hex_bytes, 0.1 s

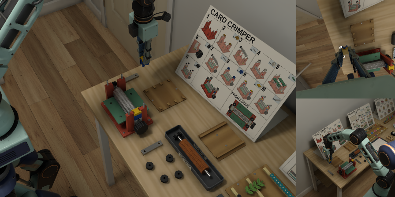R -9 970 966, 1 100 1, 53 0 -85, 20. Base. Camera 1104, 0 78 62, 100 -1 0

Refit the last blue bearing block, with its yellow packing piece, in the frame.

6FA838751800800800FFF800800800
